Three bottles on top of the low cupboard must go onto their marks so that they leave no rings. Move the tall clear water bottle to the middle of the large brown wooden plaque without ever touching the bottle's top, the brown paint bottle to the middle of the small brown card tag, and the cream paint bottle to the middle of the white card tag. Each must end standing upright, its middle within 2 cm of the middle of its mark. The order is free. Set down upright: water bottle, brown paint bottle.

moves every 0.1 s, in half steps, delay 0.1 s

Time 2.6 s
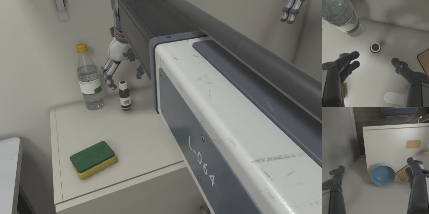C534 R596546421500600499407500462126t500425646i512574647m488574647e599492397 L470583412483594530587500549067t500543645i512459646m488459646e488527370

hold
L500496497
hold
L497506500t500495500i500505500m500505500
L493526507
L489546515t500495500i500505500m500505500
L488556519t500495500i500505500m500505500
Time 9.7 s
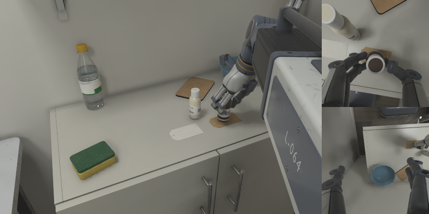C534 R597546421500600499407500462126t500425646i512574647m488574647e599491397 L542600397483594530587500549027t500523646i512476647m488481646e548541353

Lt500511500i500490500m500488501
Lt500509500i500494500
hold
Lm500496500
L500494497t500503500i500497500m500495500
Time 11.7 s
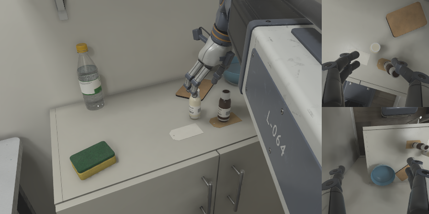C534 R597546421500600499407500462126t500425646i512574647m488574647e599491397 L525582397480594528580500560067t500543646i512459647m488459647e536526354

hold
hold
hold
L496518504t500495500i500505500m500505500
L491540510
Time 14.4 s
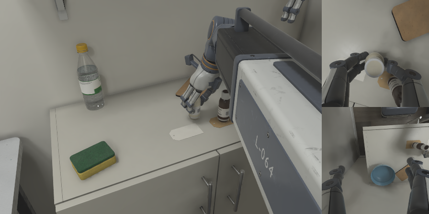C534 R596546421500600499407500462126t500425646i512574647m488574647e599491397 L521601402479594527580500560025t500521645i512479647m488479647e532542360

L490466481
L482466463
L476472446
L471490436
L471508436
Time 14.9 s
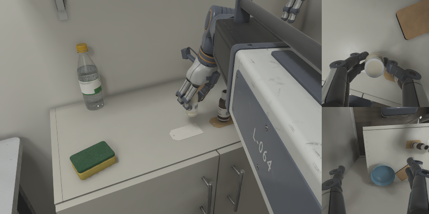C534 R596546421500600499407500462126t500425646i512574647m488574647e599491397 L517594395479594527580500560025t500521645i512479647m488480647e530536353

L479518452
L489520471
L494516486
L497512492
hold
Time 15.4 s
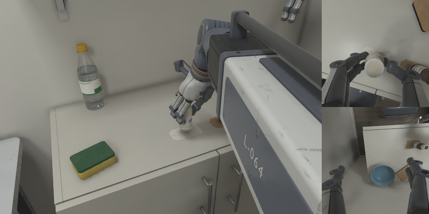C534 R596546421500600499407500462126t500425646i512574647m488574647e599491397 L513598385479594527580500560025t500521645i512479647m488480647e526539343

hold
hold
L500500500
L500504500
L500506497
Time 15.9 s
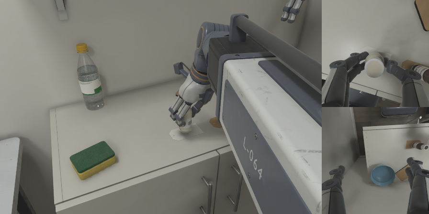C534 R596546421500600499407500462126t500425646i512574647m488574647e599491397 L512600385479594527580500560025t500521645i512479647m488480647e526540343

L500508497
L500508497
L501508499
L500496497
hold
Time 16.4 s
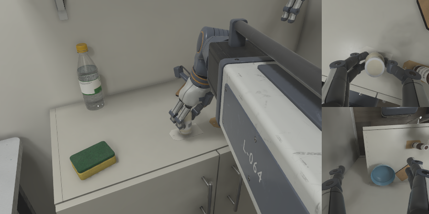C534 R597546421500600499407500462126t500425646i512574647m488574647e599491397 L512602385479594527580500560025t500521645i512479646m488480646e526542343

hold
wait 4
L501498499t500490497i500508498m500507498
L503498497t500496499i500503499m500503499
Lt500501500i500499500m500499500
Lt500502500i500498500m500498500
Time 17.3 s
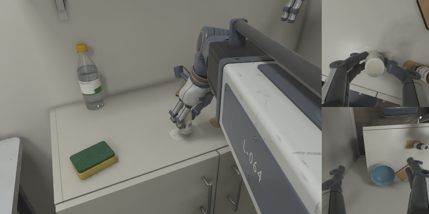C534 R596546421500600499407500462126t500425646i512574647m488574647e599491397 L513601385479594527580500560025t500522646i512478647m488479646e526542343

Lt500503500i500497500m500497500
Lt500504500i500496500m500496500
Lt500510500i500490500m500490500
Li500492500
hold
hold
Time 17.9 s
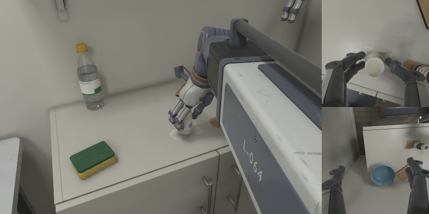C534 R596546421500600499407500462126t500425646i512574647m488574647e599491397 L513601385479594527580500560044t500531646i512470647m488470647e526542343

L501488496503500500500t500503500i500497500m500496500
L501478493506498503500t500511500i500489500m500489500
L498466493507498507500t500519500i500481500m500481500
L488456495510498509500t500523500i500477500m500478500
L468448503516496515500
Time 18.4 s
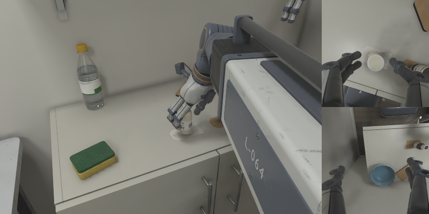C534 R596546421500600499407500462126t500425646i512574647m488574647e599491397 L513598384477593530579500561066t500542646i512459647m488459647e527540340

L444446512522496517500
L421452526525496520500
L405460533527494521500
L399472538527494521500m500499500
L400478539525494520500
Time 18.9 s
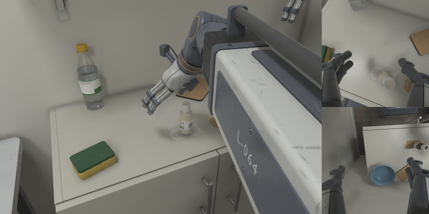C534 R596546421500600499407500462126t500425646i512574647m488574647e599491397 L497586389463581545577500564098t500559646i512443647m488443647e521535336

L399478541525494523500
L399476544528494525500
L399478544530494527500
L400482545528494525500
L413492543524496524500
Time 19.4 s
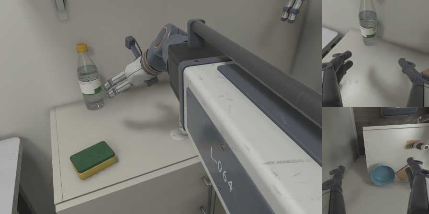C534 R596546421500600499407500462126t500425646i512574647m488574647e599491397 L470580401446560559573500568099t500559646i512443647m488443647e508541340

L431498538521496519500
L456502525513498512500
L475502515507498507500
hold
L497498500
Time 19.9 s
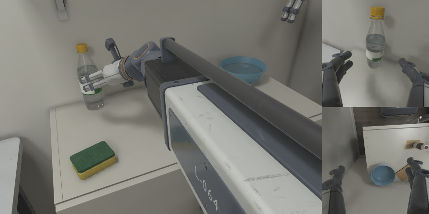C534 R596546421500600499407500462126t500425646i512574647m488574647e599491397 L454579410437543565572500570099t500559646i512443647m488443647e499549346

hold
hold
L484508515t500495500i500504500m500504500
L466518532
L453526544i500504500m500504500
L453526546t500497500i500504500m500505500
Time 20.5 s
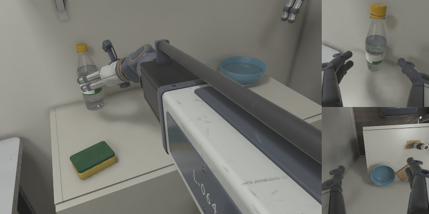C534 R596546421500600499407500462126t500425646i512574647m488574647e599491397 L450581413436542565571500570093t500556646i512445647m488445647e496551349

L457524542i500504500
L465520533i500505500m500505500
L477512522t500498500i500505500m500505500
L485506514t500497500i500505500m500505500
L493502505t500497500i500505500m500505500
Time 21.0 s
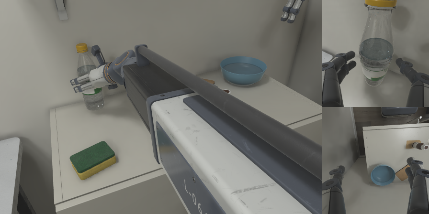C534 R596546421500600499407500462126t500425646i512574647m488574647e599491397 L440587423436542565571500570085t500553646i512451647m488451647e487557360

Lt500496500i500505500m500505500
Lt500496500i500505500m500505500
Lt500496500i500505500m500505500
Lt500496500i500505500m500505500
Li500505500m500505500
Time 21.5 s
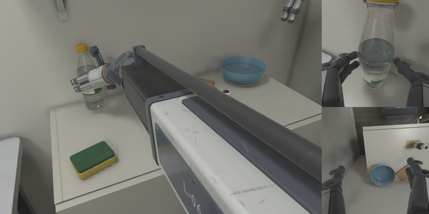C534 R596546421500600499407500462126t500425646i512574647m488574647e599491397 L439588424436542565571500570073t500548646i512457647m488458647e486557361

Lt500497500i500505500m500505500
Lt500496500i500505500m500505500
Lt500496500i500505500m500501500
Lt500495500i500505500
Lt500495500i500501500m500499500
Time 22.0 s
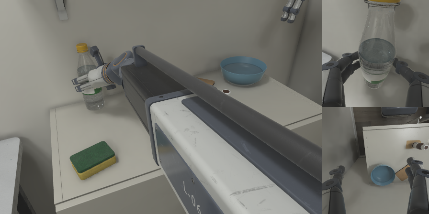C534 R596546421500600499407500462126t500425646i512574647m488574647e599491397 L439588424436542565571500570062t500543646i512464647m488463647e486557361

Lt500495500
Lt500496499i500505499m500504499
Lt500487497i500514497m500513498
Lt500478494i500521495m500520496
Lt500475494i500522495m500521496
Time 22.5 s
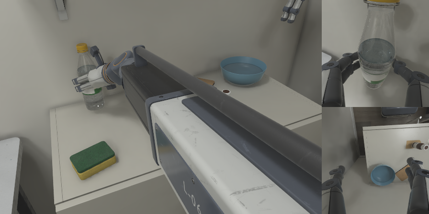C534 R596546421500600499407500462126t500425646i512574647m488574647e599491397 L439588424436542565571500570057t500539645i512465647m488463646e486557361

Lt500474494i500522495m500521496
L501488499i500522495
L504480498
L516468501
L530460503500502500500
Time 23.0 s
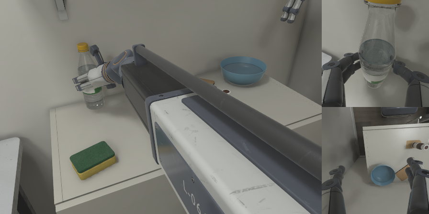C534 R596546421500600499407500462126t500425646i512574647m488574647e599491397 L440587424436542565571500570053t500537645i512467646m488466646e487556361

L559456510
L586458518501504501500
L605464524501506501500
L609476522500508500500
L610484524500514500500
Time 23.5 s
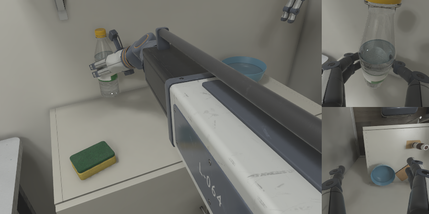C534 R596546421500600499407500462126t500425646i512574647m488574647e599491397 L456578428438542567573500568053t500537645i512467646m488466646e500549363

L612488525500520500500
L610494527500520500500
L610498527501516499500
L610500527501512499500
L612500525500510500500
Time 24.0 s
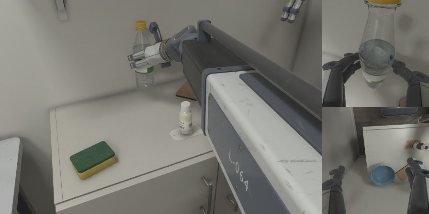C534 R596546421500600499407500462126t500425646i512574647m488574647e599491397 L485577435448542575582500557053t500537645i512467646m488466646e519548365

L612502525500508500500
L612506525500506500500
L609512525500506500500
L603516523501506499500
L577520516
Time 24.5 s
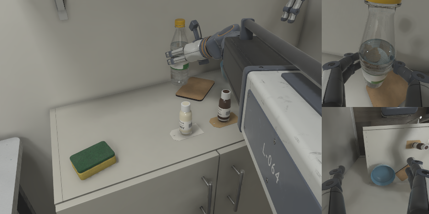C534 R597546421500600499407500462126t500425646i512574647m488574647e599491397 L515579443453542578586500552053t500537645i512467646m488466646e540550370

L546518509500504500500
L519514503
L507506498
L503502497
hold
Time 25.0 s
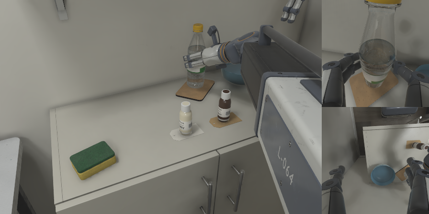C534 R597546421500600499407500462126t500425646i512574647m488574647e599491397 L526584446455542579587500549053t500537645i512467646m488466646e549554373

hold
hold
hold
L500500497
L500504497
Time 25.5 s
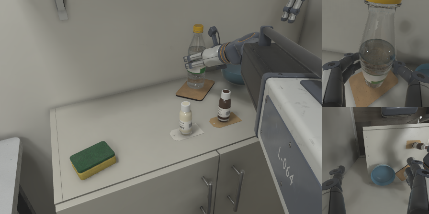C534 R597546421500600499407500462126t500425646i512574647m488574647e599491397 L526585446456542579587500549053t500537645i512467646m488466646e549555372

L500508497
L500506497
L500506497
L500494497
L500494497
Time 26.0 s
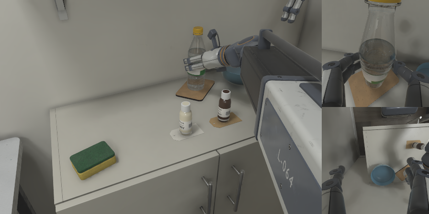C534 R597546421500600499407500462126t500425646i512574647m488574647e599491397 L526587446455542579587500549053t500537645i512467646m488466646e549557373

hold
hold
hold
hold
L500496497t500483497i500514498m500513498
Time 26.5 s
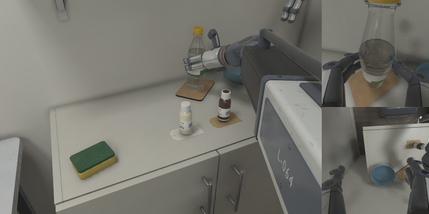C534 R596546421500600499407500462126t500425646i512574647m488574647e599491397 L526587446456542579587500549053t500537645i512467646m488466646e549556373

L501496496t500496500i500503500m500503500
Lt500501500i500499500m500499500
Lt500502500i500498500m500498500
Lt500503500i500497500m500497500
Lt500504500i500494500m500495500
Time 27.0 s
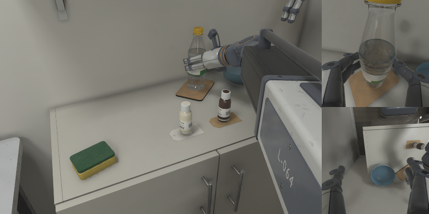C534 R597546421500600499407500462126t500425646i512574647m488574647e599491397 L526587446455542579587500549058t500540645i512465647m488464647e550556372

Lt500511500i500486500m500488500
Lt500509500i500487499m500490500
Lt500505500i500492500
L500496494t500502500i500496500m500496500
L504492487t500509500i500491500m500490500
